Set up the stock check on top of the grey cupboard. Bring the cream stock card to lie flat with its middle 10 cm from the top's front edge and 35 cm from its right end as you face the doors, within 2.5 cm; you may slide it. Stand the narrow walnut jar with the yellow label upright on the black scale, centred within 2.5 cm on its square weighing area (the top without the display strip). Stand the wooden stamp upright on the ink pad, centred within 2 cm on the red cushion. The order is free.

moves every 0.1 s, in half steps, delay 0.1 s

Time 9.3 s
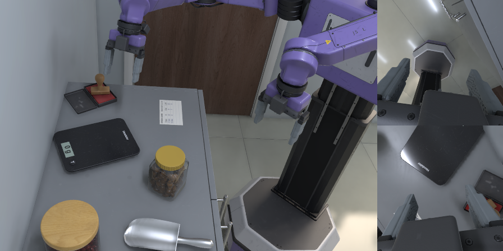C541 R472674492489592463404500528079e529636578 L575663439500600500425500566094e652575446

R580504381486470503500e493526452
R579504383486472503504
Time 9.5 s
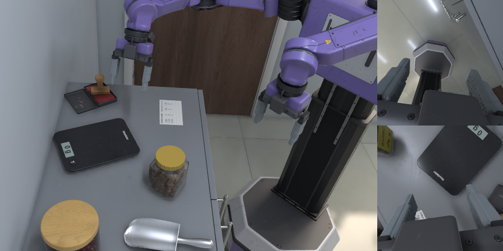C541 R479674482492591459402500519082e528637575 L575663439500600500425500566094e652575446

R579504383487472501500
R579504383487472501504
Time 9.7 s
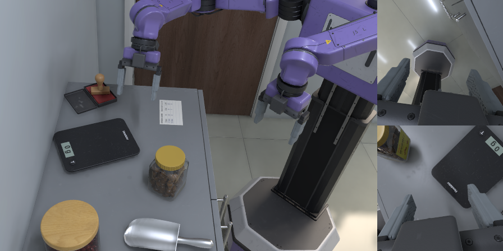C541 R485674472495589455401500511086e528639571 L575663439500600500425500566094e652575446

R579504383485472499500
R581504383485472499503
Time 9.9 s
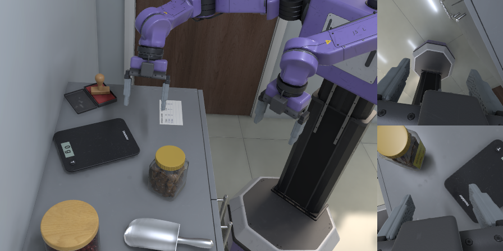C541 R492675462498587451400500503090e527641566 L575663439500600500425500566094e652575446

R577504388485472499500
R574504396487474499500
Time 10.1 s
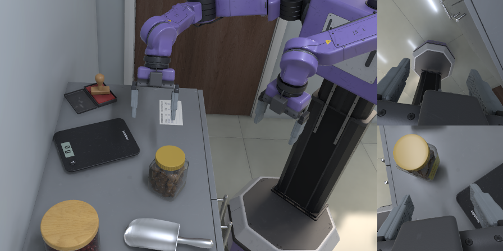C541 R499675452503585448400501495093e527643559 L575663439500600500425500566094e652575446

R558502415489480500500
R543502439492486499500
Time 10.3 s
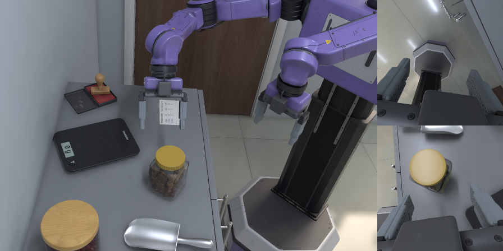C541 R505676443508583445401500487093e528644553 L575663439500600500425500566094e652575446

R523500468
R511500487498496499500
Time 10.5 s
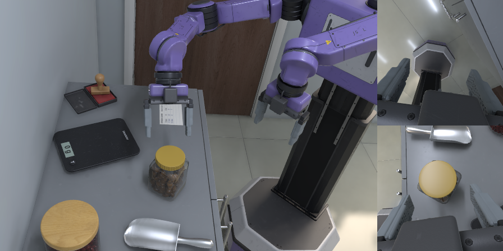C541 R509676438510582444401500483093e528645548 L575664439500600500425500566094e652575446

hold
hold
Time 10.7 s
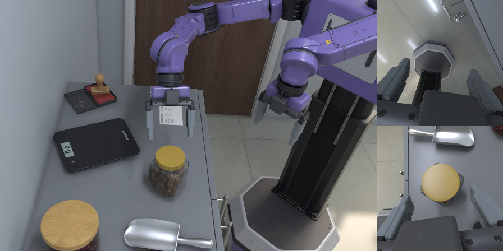C541 R509676437510582444402500482093e529645547 L575663439500600500425500566094e652575446

hold
R500516489
R502532477
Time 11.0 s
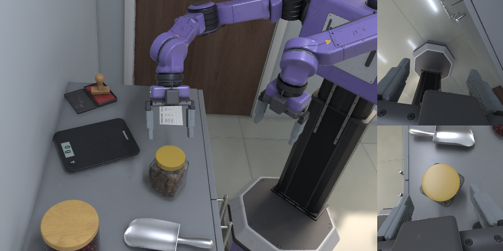C541 R509676437511582444402500482093e529645547 L575663439500600500425500566094e652575446

R505552464e514526465
R506558457
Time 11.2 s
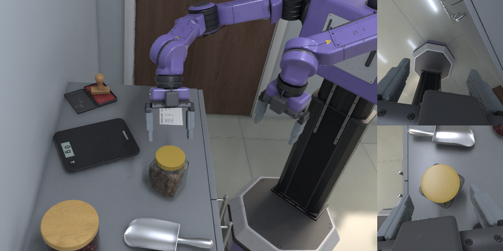C541 R509678436511582444402500482093e529646546 L575663439500600500425500566094e652575446

R507552460
R505540470
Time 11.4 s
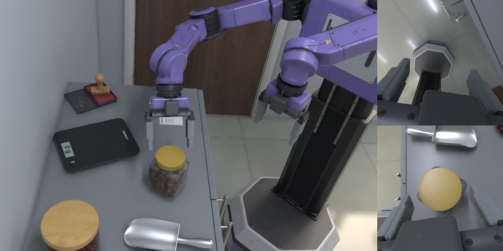C541 R510683433511582444402500482093e530648542 L575663439500600500425500566094e652575446

R504522484
hold
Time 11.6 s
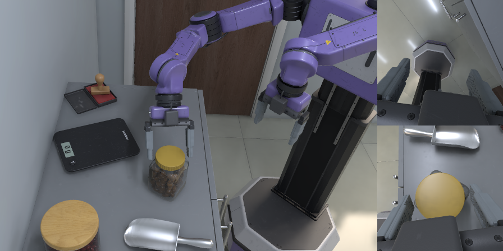C541 R510687429511582444402501482093e532650539 L575664439500600500425500566094e652575446

hold
hold
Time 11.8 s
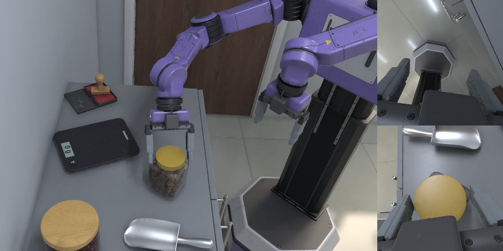C541 R510688429511582444402500482093e532650539 L575663439500600500425500566094e652575446

hold
R500500500500500500478
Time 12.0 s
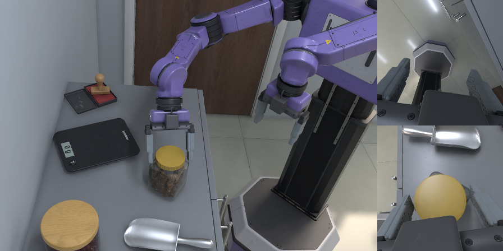C541 R510688429511582444402500482093e532650539 L575663439500600500425500566094e652575446

hold
hold
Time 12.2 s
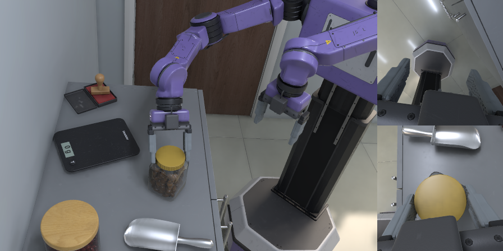C541 R510688429511582444402500482076e532650539 L575663439500600500425500566094e652575446

hold
R500496500
R497478501
R492458505500502500500
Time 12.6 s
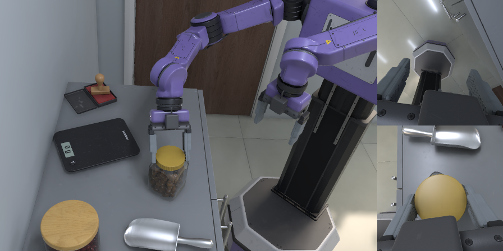C541 R510688429511582444402500482076e532650539 L575663439500600500425500566094e652575446

R469434520500508500500
R443428542500514500500
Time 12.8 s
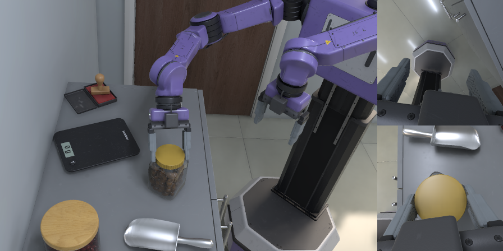C541 R510686429511582444402500482076e532649539 L575664439500600500425500566094e652575446

R414444561497518501500
R399470575497522501500
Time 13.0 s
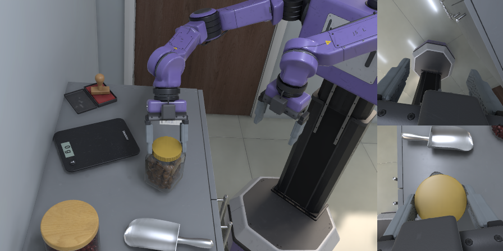C541 R506680431509582444401500486076e530647540 L575664439500600500425500566094e652575446

R388490579499524502500
R386498580500524500500
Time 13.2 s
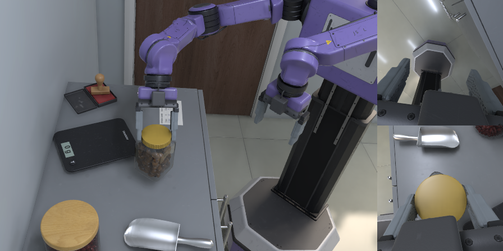C541 R498676437505582443400500491076e529645545 L575663439500600500425500566094e652575446

R387498581500524500500
R387498581500524500500
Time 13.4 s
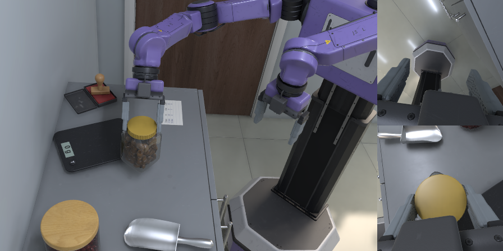C541 R488676444501582443400500499076e528644548 L575664439500600500425500566094e652575446

R389498582500526500500
R393500579500524500500
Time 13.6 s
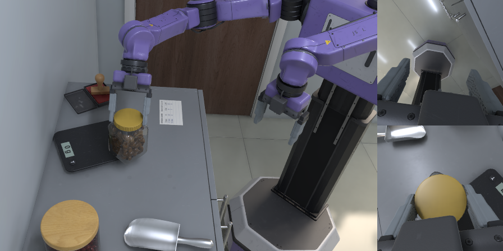C541 R478676451497582443400500505076e528643551 L575664439500600500425500566094e652575446

R410518566500520500500
R434536550500514500500
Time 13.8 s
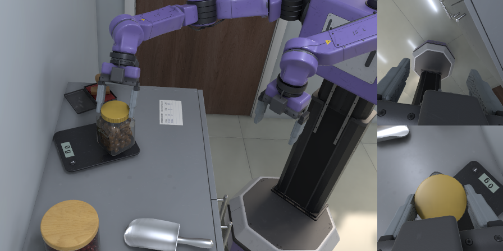C541 R469677458493582443401501513076e527642552 L575663439500600500425500566094e652575446

R464542527
R485534511499504502500
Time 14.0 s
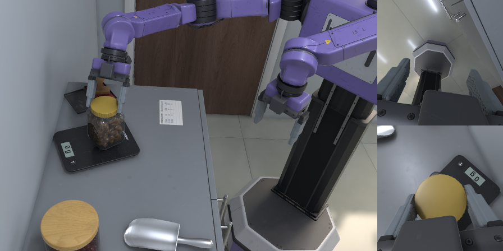C541 R462679463490582443402501518076e527642553 L575663439500600500425500566094e652575446

R497518501
R502506501
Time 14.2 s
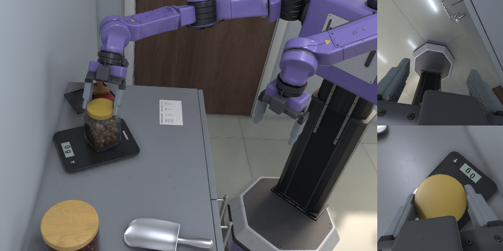C541 R460683464490582443402501519076e527643552 L575664439500600500425500566094e652575446

hold
hold
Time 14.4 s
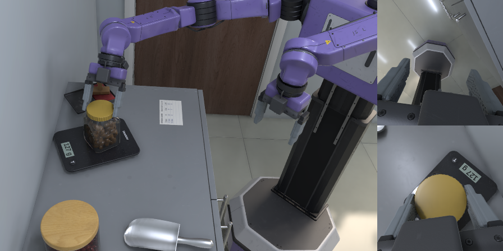C541 R460684464489582443402500519076e528643553 L575663439500600500425500566094e652575446

hold
R500502500501500498518
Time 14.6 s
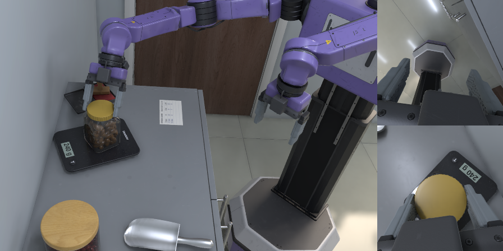C541 R460684464489582443402500519076e528643553 L575663439500600500425500566094e652575446

hold
hold
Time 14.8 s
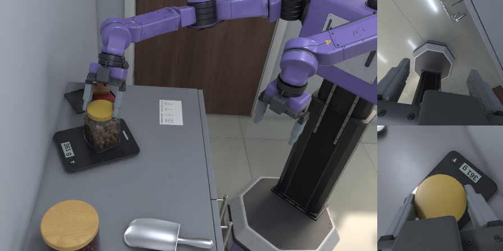C541 R460684464489582443402500519081e528643553 L575664439500600500425500566094e652575446

hold
R502496501
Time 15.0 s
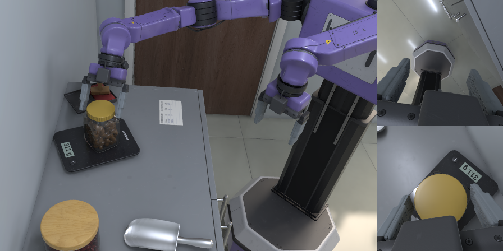C541 R460684464489582443402501519094e528643552 L575663439500600500425500566094e652575446

R502482505
R504460512
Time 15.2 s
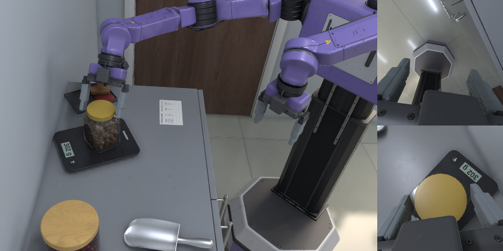C541 R460684464489582443402501519094e528643552 L575664439500600500425500566094e652575446

R513432527502500501500
R527420542506502500500
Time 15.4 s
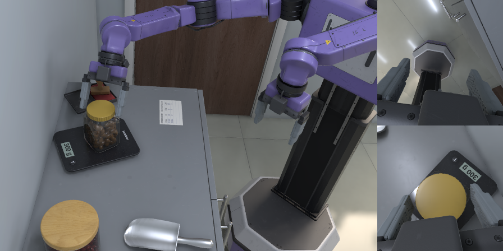C541 R460682465489582444402501519094e527643553 L575664439500600500425500566094e652575446

R551448562511502498500
R573490573517504496497
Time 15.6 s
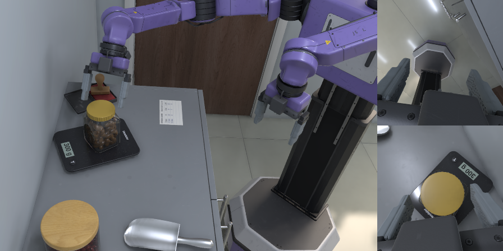C541 R462675468489582444402500520094e527640558 L575664439500600500425500566094e652575446

R586536578521504495500
R588560577524506494478
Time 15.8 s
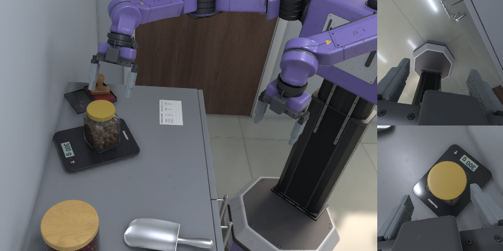C541 R467672474489585448402500521092e527639566 L575663439500600500425500566094e652575446

R589572575524506492500
R590574573523504492478
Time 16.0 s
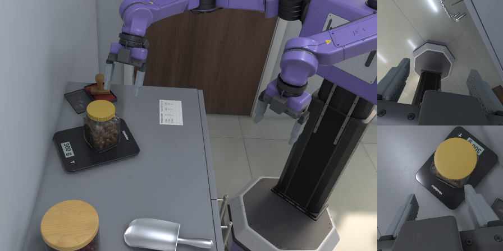C541 R474676480488588454403499523070e528638574 L575663439500600500425500566094e652575446

R592574572523504492500
R592574574522504493477
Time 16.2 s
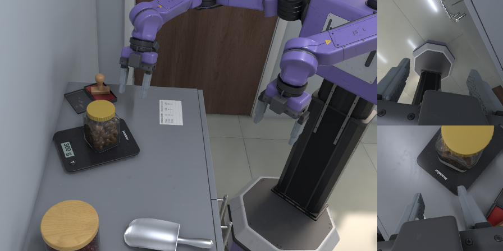C541 R482682486490591460403500524048e530638581 L575663439500600500425500566094e652575446

R592574574524506492500
R590572573524506492483
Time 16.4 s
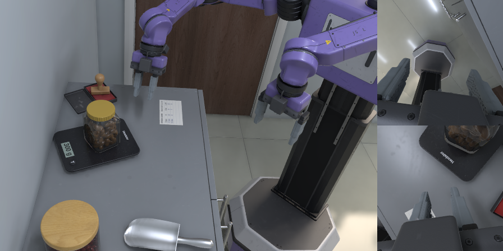C541 R489689492491593466403500526025e532637586 L575663439500600500425500566094e652575446

R585570569523504492500
R578564564520504493494
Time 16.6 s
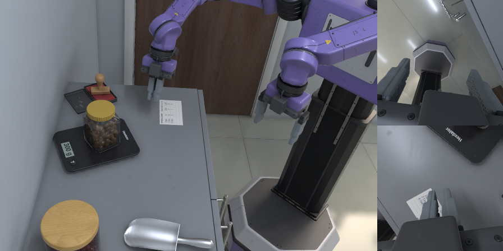C541 R497695499492596472404500528006e534635591 L575663439500600500425500566094e652575446

R562550550515502495500
R545534534510502495500
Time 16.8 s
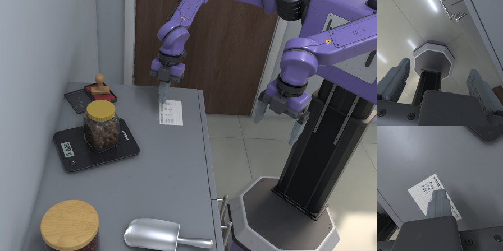C541 R504700504493597478404500529000e536634594 L575663439500600500425500566094e652575446

R524518520
R510508508
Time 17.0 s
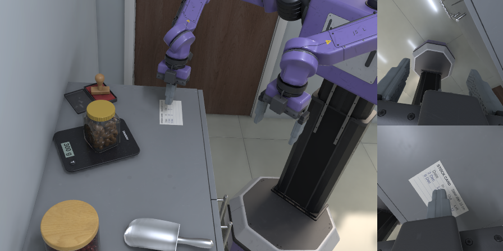C541 R508704508494598482404500529000e537633596 L575663439500600500425500566094e652575446

hold
hold
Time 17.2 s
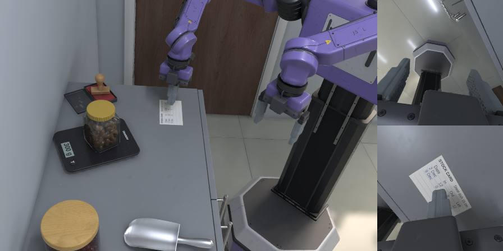C541 R509705509495598483404500530000e537633597 L575663439500600500425500566094e652575446

hold
R499514497
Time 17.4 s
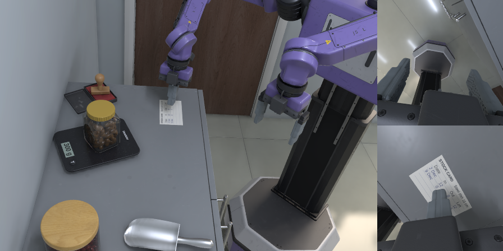C541 R510705509495598483404500530000e537633597 L575663439500600500425500566094e652575446

R499530497
R500550496
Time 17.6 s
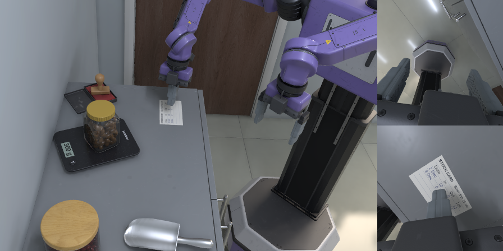C541 R509706509495598483404500530000e537633596 L575663439500600500425500566094e652575446

R498558493
R498550493
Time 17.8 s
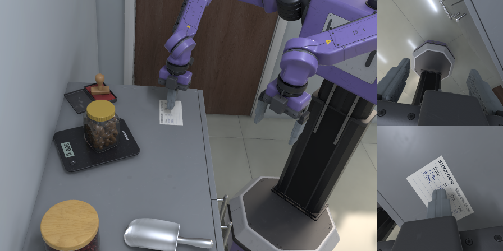C541 R509710508495598483404501529000e536634595 L575663439500600500425500566094e652575446

R499536497
R501518498
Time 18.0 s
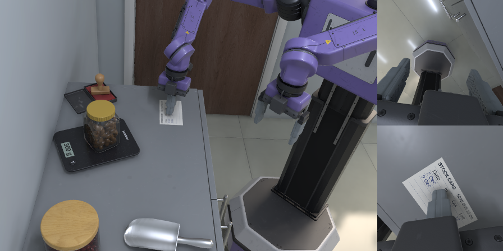C541 R509715508495598483404501529000e536636594 L575663439500600500425500566094e652575446

hold
R502506501
